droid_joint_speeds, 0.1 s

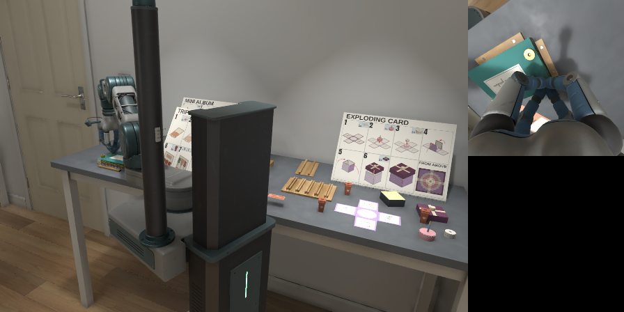R joints -10 26 54 53 1 73 34, 722 -118 56, 0 0 -100, 63 -78 1, 0, tips 0 -10 154, 9 0 154, 0 9 154, -9 0 154. Torso joints 583. Base. Camera -690 555 557, 65 -68 -33, -72 -70 3

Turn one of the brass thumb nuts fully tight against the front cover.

[0.00, 0.04, 0.02, -0.03, -0.11, 0.01, 0.29, 0.98, 0.000, 0.000, 0.000, 0.000, 0.000, 0.000, 0.000, 0.000, 0.000, 0.000, 0.000, 0.000, -0.001, 0.000, 0.000, 0.00]
